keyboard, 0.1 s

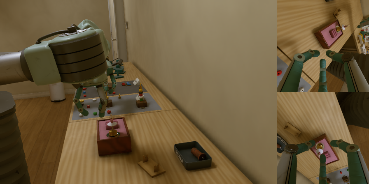R -154 275 763, 0 100 1, -64 -1 77, 48, tips 0 -32 147, 27 16 146, -28 16 147. L -160 295 1072, 12 74 -66, 14 -67 -73, 20, tips 0 18 147, 16 -9 146, -16 -9 147. Camera 453, -2 28 96, 100 6 0

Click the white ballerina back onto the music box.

esc
